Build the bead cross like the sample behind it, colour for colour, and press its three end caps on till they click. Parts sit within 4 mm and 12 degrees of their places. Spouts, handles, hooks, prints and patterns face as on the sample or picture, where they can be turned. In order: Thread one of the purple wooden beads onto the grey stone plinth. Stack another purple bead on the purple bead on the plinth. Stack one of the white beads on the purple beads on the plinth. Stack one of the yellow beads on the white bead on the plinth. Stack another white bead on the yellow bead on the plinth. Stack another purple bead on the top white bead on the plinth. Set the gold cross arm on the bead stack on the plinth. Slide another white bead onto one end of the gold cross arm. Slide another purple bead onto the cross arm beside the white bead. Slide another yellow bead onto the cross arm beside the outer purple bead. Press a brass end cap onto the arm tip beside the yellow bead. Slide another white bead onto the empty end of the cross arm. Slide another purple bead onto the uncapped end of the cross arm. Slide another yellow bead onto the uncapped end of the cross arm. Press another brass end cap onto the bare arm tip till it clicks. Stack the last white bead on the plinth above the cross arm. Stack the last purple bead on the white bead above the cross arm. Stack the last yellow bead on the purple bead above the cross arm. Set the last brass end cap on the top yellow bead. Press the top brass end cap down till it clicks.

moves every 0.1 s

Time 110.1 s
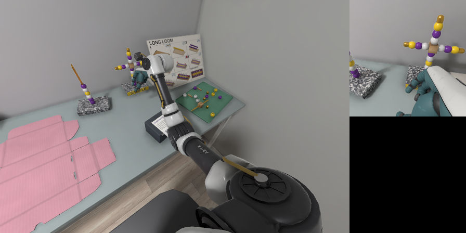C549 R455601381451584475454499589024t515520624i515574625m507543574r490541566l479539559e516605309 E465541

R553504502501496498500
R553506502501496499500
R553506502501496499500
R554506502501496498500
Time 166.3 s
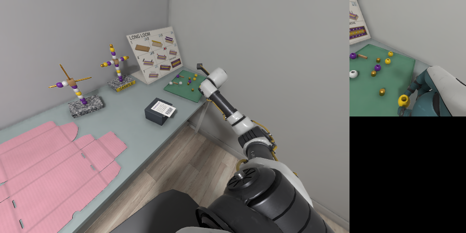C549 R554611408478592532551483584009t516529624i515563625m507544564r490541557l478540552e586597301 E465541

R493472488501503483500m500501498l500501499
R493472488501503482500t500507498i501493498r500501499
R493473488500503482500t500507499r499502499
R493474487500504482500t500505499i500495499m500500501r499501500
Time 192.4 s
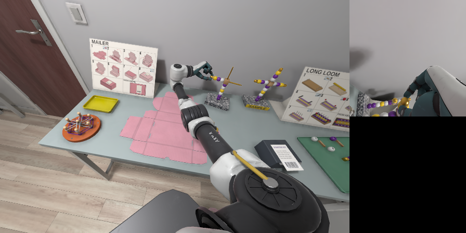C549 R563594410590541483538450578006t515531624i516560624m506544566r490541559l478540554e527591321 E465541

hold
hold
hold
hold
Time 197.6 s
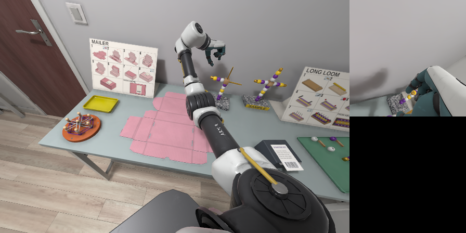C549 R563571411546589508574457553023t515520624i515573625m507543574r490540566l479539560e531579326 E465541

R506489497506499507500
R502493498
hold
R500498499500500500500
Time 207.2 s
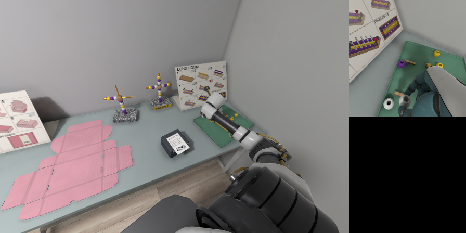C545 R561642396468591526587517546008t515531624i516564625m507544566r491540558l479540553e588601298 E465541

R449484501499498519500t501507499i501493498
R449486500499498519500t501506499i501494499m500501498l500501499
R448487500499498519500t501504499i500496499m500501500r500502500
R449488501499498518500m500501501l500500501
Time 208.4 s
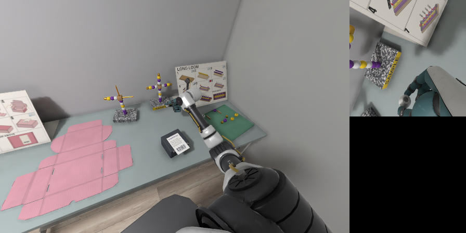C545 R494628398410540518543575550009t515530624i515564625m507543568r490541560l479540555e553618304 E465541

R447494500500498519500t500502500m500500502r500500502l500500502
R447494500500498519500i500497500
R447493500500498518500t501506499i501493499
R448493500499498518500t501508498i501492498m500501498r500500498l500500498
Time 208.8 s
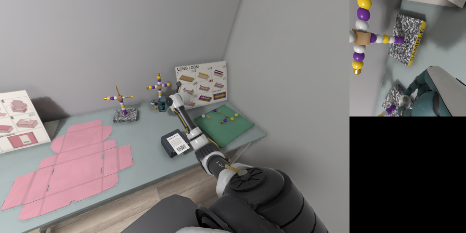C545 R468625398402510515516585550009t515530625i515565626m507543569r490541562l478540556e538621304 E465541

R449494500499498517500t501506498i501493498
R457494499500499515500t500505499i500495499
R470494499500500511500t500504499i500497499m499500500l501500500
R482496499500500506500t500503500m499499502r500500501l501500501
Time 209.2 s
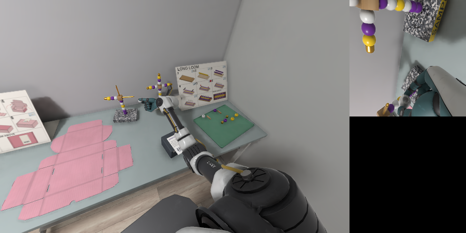C545 R451622399401489513497587550009t515530624i515564625m507544567r490541560l478540554e526621304 E465541

Ri500497499r500500502l501500502
R499498498i500498500m500500503r500500503
R500498498500500500500t500503499l500500502
R500498499m500500502r500499502
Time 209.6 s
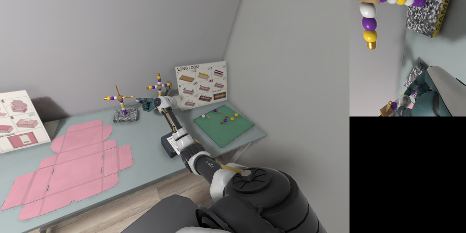C545 R447622399402486513494587549010t515530625i515565626m506544570r490541562l479540556e525621304 E465541

R500498499t500502499m500500502l500499502
R499495503500499499500r500499501
R496490509501499498500t500501500r500500501
R493487512501499498500m500500501
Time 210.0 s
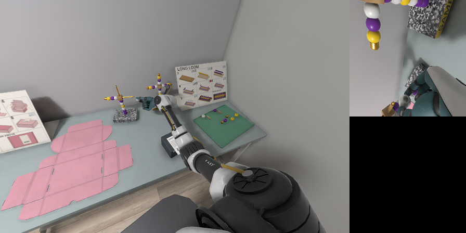C545 R447620401402487512494587550010t515529624i515565626m506543572r490540564l479539558e523618306 E465541

R490490508
R488493503500499499500
R486497498
R483498495
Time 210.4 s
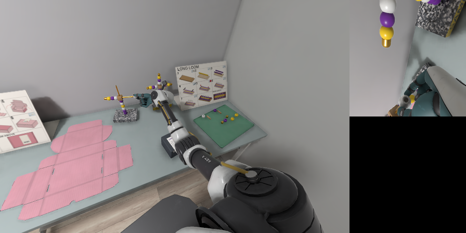C545 R442618403401488510495587550010t515529625i515565626m506543573r490540564l479539558e518615308 E465541

R479499495500501500500r500500501
R475498495
R473499494
R476499494
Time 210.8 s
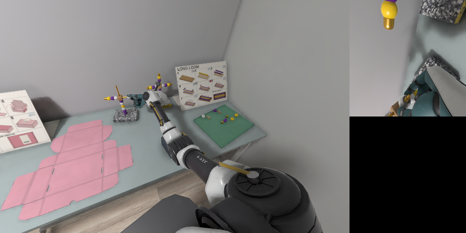C545 R432618402401488511495587550010t515529625i515565626m506543573r490540565l479539558e510613307 E465541

R480498495500501500500
R487498497
R494498498
hold
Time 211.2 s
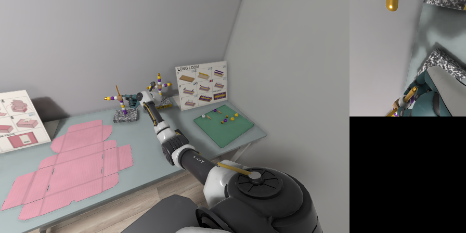C545 R426618401401488512496587550010t515529625i515565626m506543573r490540565l479539558e506611306 E465541

hold
hold
hold
hold
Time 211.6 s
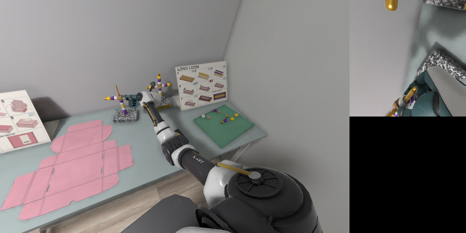C545 R426618401401488512496587550010t515529625i515565626m506543573r490540565l479539558e505611306 E465541

R500498498
hold
hold
hold
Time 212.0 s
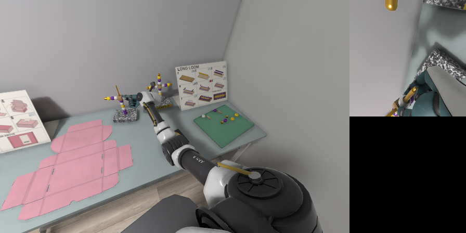C545 R426618401401488512496587550010t515529625i515565626m506543573r490540565l479539558e505611306 E465541

hold
hold
hold
hold
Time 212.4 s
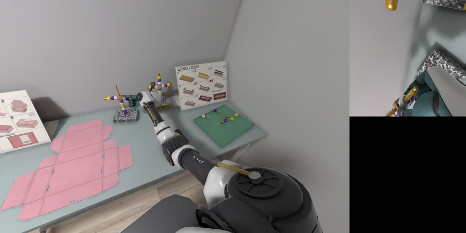C545 R426618401401488512496587550010t515529625i515565626m506543573r490540565l479539558e505611306 E465541

hold
Rt500501500i500499500
Rt500499500i500501500
Rt500497500i500502500
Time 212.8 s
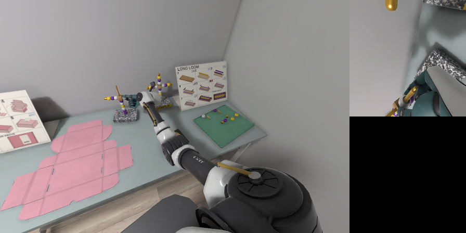C545 R426618401401488512496587550010t515529625i515565626m506543573r490540565l479539558e505611306 E465541

Rt500495500i500504500
Rt500492500i500508500
Rm500500501l500500501
Rt500496500i500504500r500500501
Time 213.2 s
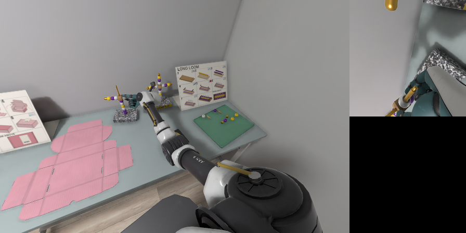C545 R426618401401488512496587550021t515521625i515572626m506543573r490540565l479539559e505611306 E465541

Rm500500501
hold
hold
R504501493t500501500
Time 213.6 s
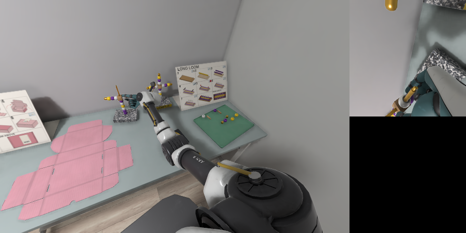C545 R426618401401488512496587550023t515520625i515573626m506543574r490540566l478539559e506611306 E465541

R509506485
R520511479499502497500
R532511479498504494500
R543510482497506491500
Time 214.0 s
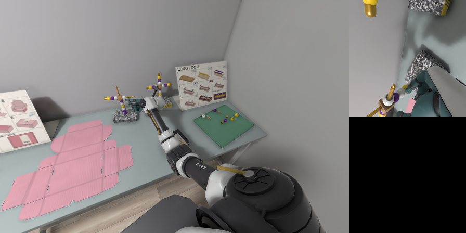C545 R432622395401492514499587549022t515521625i515573626m506543574r490540566l478539559e512621299 E465541

R550507488497508488500
R553505492496509486500
R554504494495509486500
R554504495495509486500
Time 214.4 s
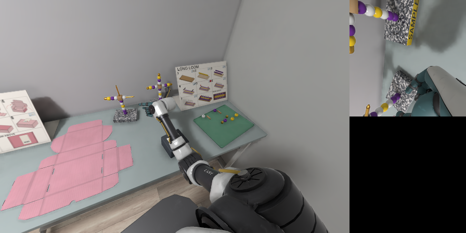C545 R454627391404510526521588542022t515521625i515573626m506543574r490540566l478539559e525627295 E465541

R554503495496509486500
R555502496496509486500
R554501497496509487500
R554501499496509487500
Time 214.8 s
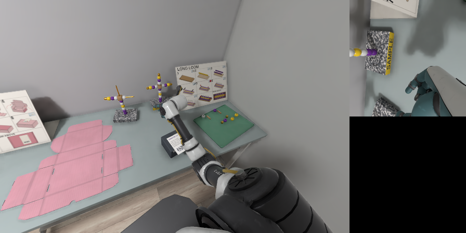C545 R480630389414533538546583531022t515521625i515573626m506543574r490540566l478539559e539628295 E465541

R554502499495509486500
R553502499495510486500
R552501499496510486500
R552501499496509486500
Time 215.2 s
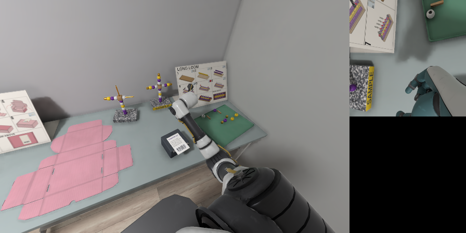C545 R504632390429553547566573518022t515521625i515573626m506543574r490540566l478539559e554624297 E465541

R553501500495509486500
R553502500495509486500
R552503501496509486500
R552503501496509486500
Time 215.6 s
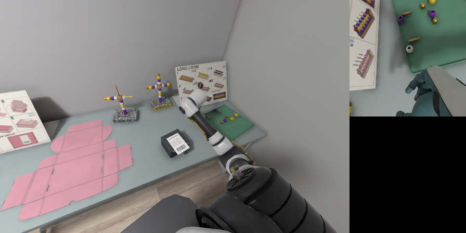C545 R525634390445567550579561505022t515521625i515573626m506543574r490540566l478539559e567618299 E465541

R552503501495510486500
R551503501495510487500
R551504501496509486500
R552506501496509486500
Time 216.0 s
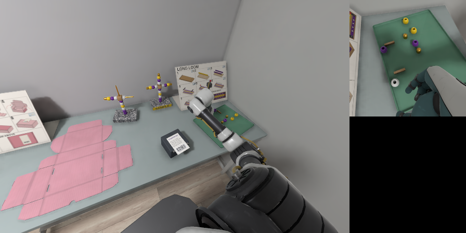C545 R552637392471581551590541488022t515521625i515573626m506543574r490540566l478539559e576611300 E465541

R552507501496509486500
R551507501496509486500
R550508502495510486500
R550511502495510486500
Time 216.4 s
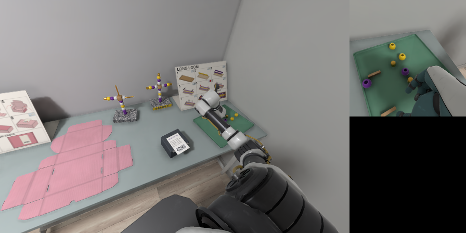C545 R575642393495588548594520473022t515521625i515573626m506543574r490540566l478539559e577609301 E465541

R549514501496509486500
R542516500497508488500
R532519499498507491500
R518521499499504494500
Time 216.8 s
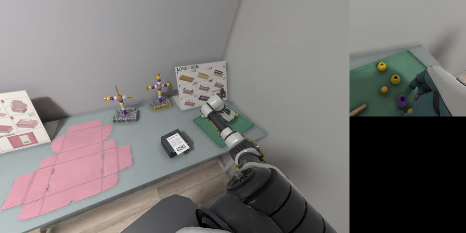C545 R595649393516589542592503461022t515521625i515573626m506543574r490540566l478539559e573611302 E465541

R506520499
R500514499
R499505499
hold
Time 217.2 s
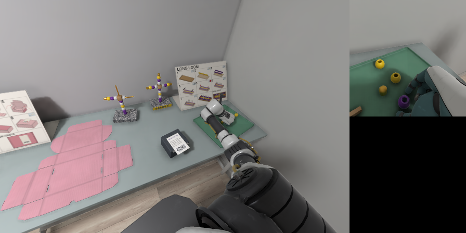C545 R597656393518589542592500460022t515521625i515573626m506543574r490540566l478539559e570613302 E465541

hold
Rt500506500i500493500
R499497500
Rt500506499i500493499
Rt500505499i500494499
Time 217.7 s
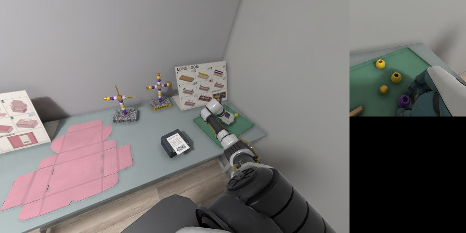C545 R596656393518589542592500460013t515527625i515567626m506543574r490540566l478539559e569613303 E465541

R500498499t501512497i501488497m500500498r500500498l501500498
Rt500503499i500496499m500500501r499500500l501500500
Rt501511497i502489497m500500498r500500498l500501499
R499496498t501517494i503483494m500500497r500500497l500500498
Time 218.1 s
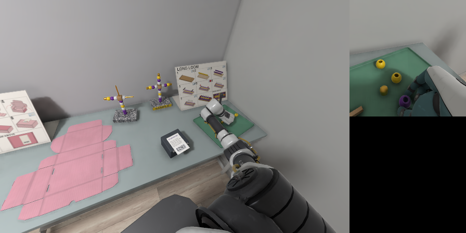C545 R597656394518589542592500460010t515529624i515564625m506543573r490540565l479539559e569613303 E465541

R499487498t501516495
R496477498500500501500i502484495m500500497r500500497l501501497
R483472498501498506500i502485495m500500497r500500497
R468471498501497511500t501514496i502486496m500500497l501501498
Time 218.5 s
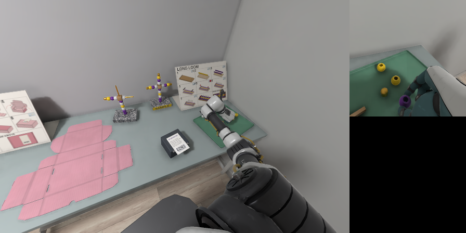C545 R593648393514589542592504461008t515530624i515563625m507543569r490540561l479540555e573611303 E465541

R458474499502496514500t501513497i502487496m500500497r500500497l500500498
R453478500502496515500t501512497i502488496m500500497l500500498
R451482500502496515500t501511498i502489497m500500497r500501497l500500498
R449484501502495516500t500509498i501491498m500500497l500501498
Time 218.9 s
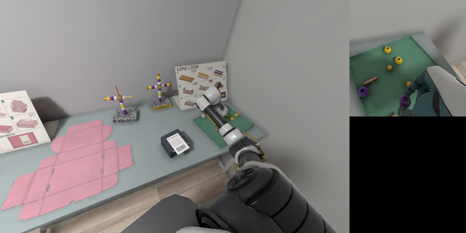C545 R573639394493589545591524466009t515529624i515563625m507544565r490540558l479540553e573609304 E465541

R450486501502495516500t500508498i501493498m500501498
R450486501502495516500t500506498i501494498r499501499
R450487500502495516500t500504499i501495499m500501500r499502500
R450489500502495516500t500503499i501497499m500500502r500501501l500500501
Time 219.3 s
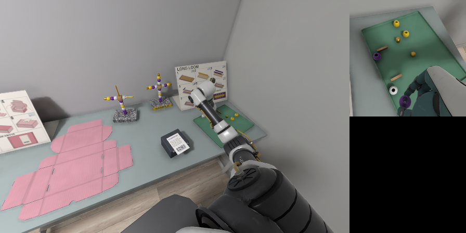C545 R551634394469583547585546474010t515529624i515564625m507544563r490542557l478541552e568610307 E465541

R449489501502495516500t500506499i501494499
R449490501502496516500t500507498i501493498
R449490500502496516500t500509498i501492498m500500499r500501499
R449491500502495516500t500508498l500500499
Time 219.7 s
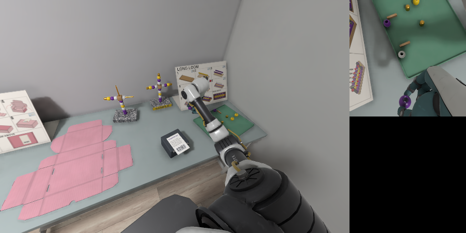C545 R528630395448572546573565480010t515529624i516564625m507544565r490542558l478541553e559612309 E465541

R449491501503495516500i501492498m500501498
R449491501503495515500r500500499
R449492501502495515500
R448492501502496516500
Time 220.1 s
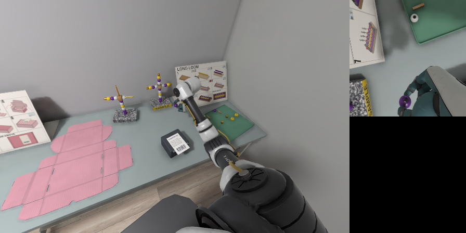C545 R504626396430556544557581488010t515529624i516564625m507545563r490543556l478541552e548615310 E465541

R449493500502496516500
R448493500503495516500t500507498
R449493501503495515500
R448492501502496516500
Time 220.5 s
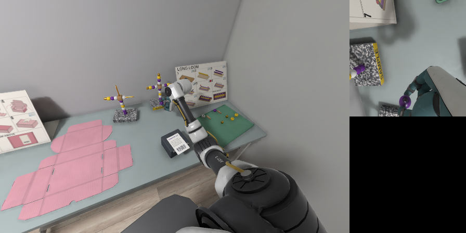C545 R482623397416536540537593494010t515529624i516564625m507545563r490543556l478541551e536617309 E465541

R449493500502496516500
R449493500503496515500
R451492501503496515500
R454492501502496514500
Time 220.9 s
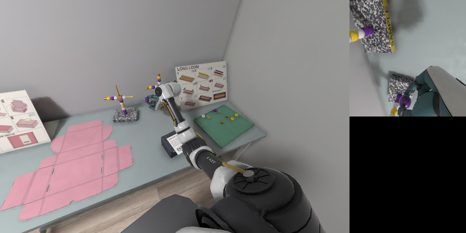C545 R459620397408514536515599499010t515529624i516563625m507545563r490543556l478541551e525617308 E465541

R465494500502497510500
R476495499501498507500
R488496499501499504500
hold
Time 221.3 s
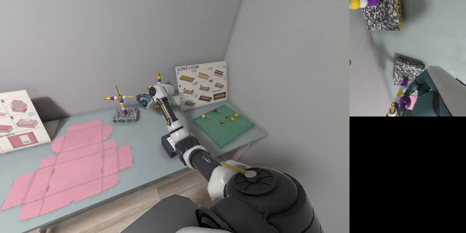C545 R448618398405503532503600501010t515529624i516563625m507545563r490543556l478541551e519615308 E465541

hold
hold
hold
R497498507
R493498514t501508498l500501499
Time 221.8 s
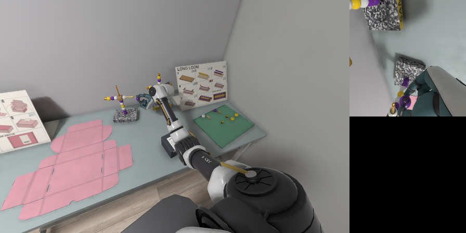C545 R448618398405503532503600501010t515529624i516563625m507545563r490543556l478541551e518614309 E465541

R489498513
R487499506
R486498500
R485497497500500500500
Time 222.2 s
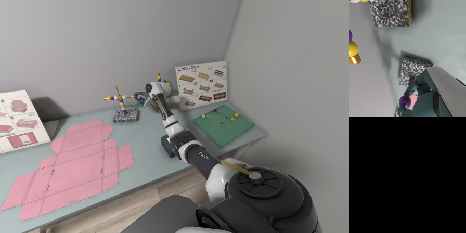C545 R442618403405503532503600501010t515529624i516563625m507545563r490543556l478542551e513609311 E465541

R481498496
R477499495
R478499495
R483499496
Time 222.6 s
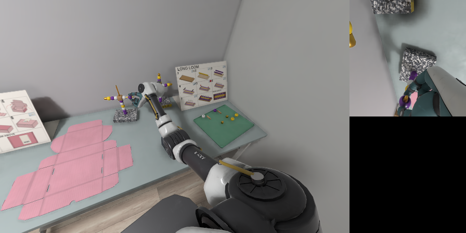C545 R433618402405503532503600501010t515529624i516563625m507545563r490543556l478542551e506607310 E465541

R491498497
R497498498
hold
hold
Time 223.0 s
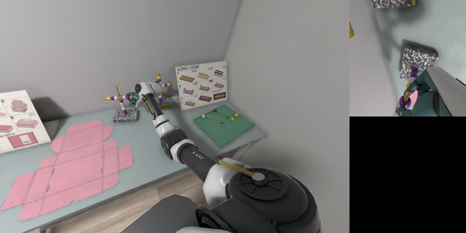C545 R431618401405503532503600501010t515529624i516563625m507545563r490543556l478542551e504606310 E465541

hold
hold
hold
hold
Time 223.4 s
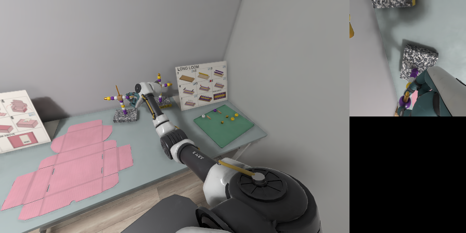C545 R431618401405503532503600501010t515529624i516563625m507545563r490543556l478542551e504606310 E465541

Rt500504499i500496499
Rt500499500i500501500
Rt500497500i500502500
Rt500496500i500504500
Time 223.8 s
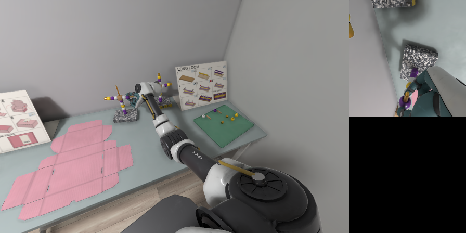C545 R431618401405503532503600501013t515527624i515565625m507545563r490543556l478542551e504606310 E465541

Rt500493500i500508500m500499503r500499502l501499502
Ri500507500m500499506r500497504l500499503
Rr500498506l500499503
Rm499500506r500499503l501498505
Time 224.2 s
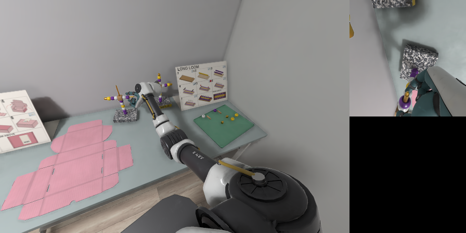C545 R431618401405503532503600501022t515521624i515572625m507544568r490540560l478541553e504606310 E465541

R504498493m499500505r500500502l501499503
R509498483m500499505r500500502l500500503
R520499481500500497500l500500502
R534500486500500493500m500500502r500500502
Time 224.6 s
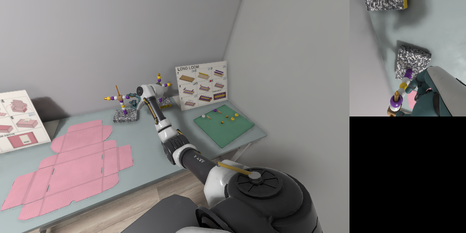C545 R436619396405505532505600500022t515521624i515573625m506543574r490540563l478540557e508612307 E465541

R545501494500500490500r500500502
R551503500499500488500r500500502l500500501
R553503504499500487500r500500502
R553503504499500487500
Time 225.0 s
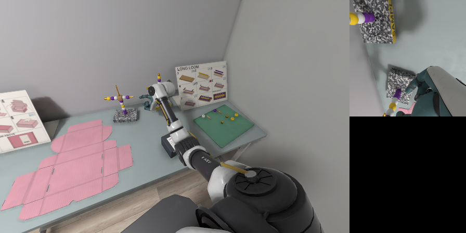C545 R454621396407519533519598499023t515520624i515573625m506543574r490540565l478540558e520615308 E465541

R553502503499500487500l501499501
R553502502500500486500
R553503501500500486500
R553502500499501487500
